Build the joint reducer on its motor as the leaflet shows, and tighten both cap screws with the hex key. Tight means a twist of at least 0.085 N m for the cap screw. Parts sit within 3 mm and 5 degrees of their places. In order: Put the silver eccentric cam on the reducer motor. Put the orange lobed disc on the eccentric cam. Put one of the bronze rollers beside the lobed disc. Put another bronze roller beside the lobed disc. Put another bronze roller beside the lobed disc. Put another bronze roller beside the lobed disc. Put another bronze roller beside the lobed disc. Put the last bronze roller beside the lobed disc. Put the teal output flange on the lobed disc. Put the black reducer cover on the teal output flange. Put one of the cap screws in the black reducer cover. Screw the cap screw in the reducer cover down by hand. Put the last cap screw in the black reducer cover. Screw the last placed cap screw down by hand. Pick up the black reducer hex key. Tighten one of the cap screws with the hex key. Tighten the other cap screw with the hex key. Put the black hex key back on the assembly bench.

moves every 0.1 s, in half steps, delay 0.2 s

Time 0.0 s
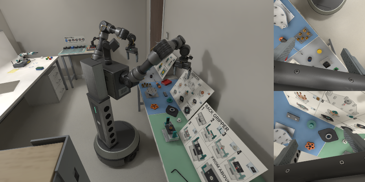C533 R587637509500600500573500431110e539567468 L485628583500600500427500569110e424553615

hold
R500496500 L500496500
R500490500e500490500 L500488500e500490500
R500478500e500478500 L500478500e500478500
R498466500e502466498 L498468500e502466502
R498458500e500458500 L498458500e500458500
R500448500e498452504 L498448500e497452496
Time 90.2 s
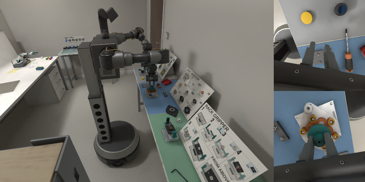C533 R530684543500600500400500501024e542587490 L521678615500600500596500473022e503579665

hold
R499508496500512502500
R499508496500522502500
R500506498500520502500
hold
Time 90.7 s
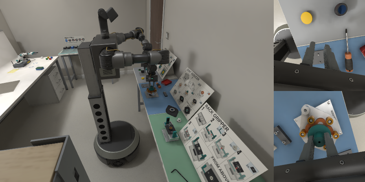C533 R530685543500600500401500512024e542588490 L521678615500600500596500473022e503579665

hold
hold
R500502498
R500504498
R500506498
R500508498
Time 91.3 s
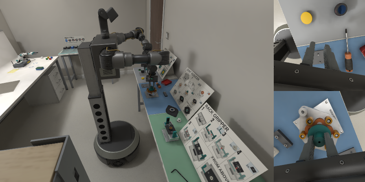C533 R530685543500600500402500518024e542589489 L521678615500600500596500473022e503579665

hold
hold
hold
R502500500500500500500
hold
hold
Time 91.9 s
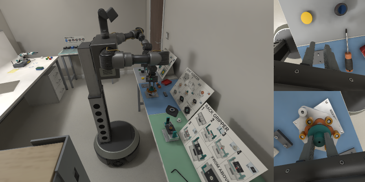C533 R530686543500600500402500518024e542590490 L521678615500600500596500473022e503579665

hold
R500500500
hold
hold
hold
R500500500500500500510
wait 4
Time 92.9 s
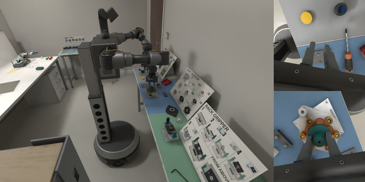C533 R530686543500600500402500518034e542590490 L521678615500600500596500473022e503579665

hold
R499484498
R501466494500502500526
R508444483
R518434467500504500500e508434467 Le498500500
R536450439500506500500e507432444
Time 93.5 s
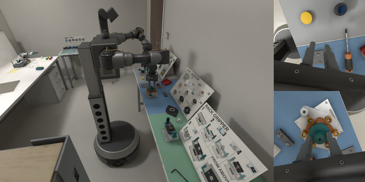C533 R530681542500600500402500518035e543587489 L521678615500600500596500473022e503579665

R550478413500508502500
R558496399500512502500
R562498396500516500500
R562500396500516500500
R560500397500516500500
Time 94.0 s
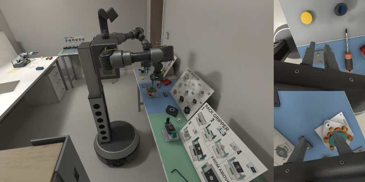C533 R541673523500600500403500526060e545576472 L521678615500600500596500473022e503579665

R560502399498514500500
R560506399498516500500
R560512399500516500500
R560520399500516500500
R553532410500512500500
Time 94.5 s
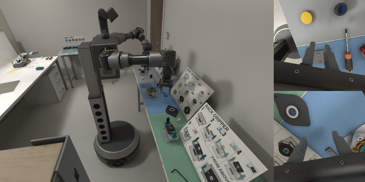C533 R557674497500600500408500539060e542575448 L521678615500600500596500473022e503579665

R541540426498510500500
R529538449
R517528471500504498500
R507516487
hold
